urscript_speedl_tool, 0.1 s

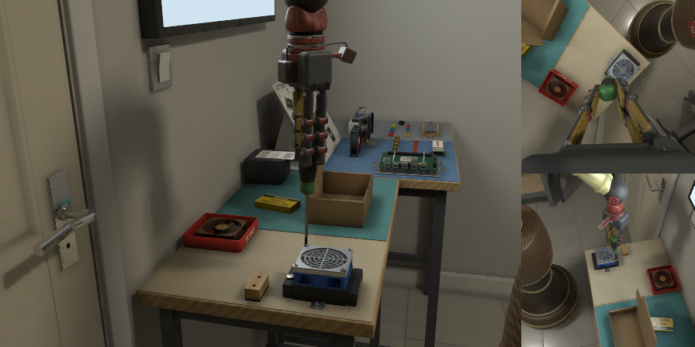R 74 257 925, 0 100 1, 42 1 -91, 31. Camera 506, -1 30 95, 100 3 0

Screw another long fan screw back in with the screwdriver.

speedl(in_tool([-0.006, 0.003, 0.001, 0.00, -0.01, 1.99]), a=5)
rq_move(219)
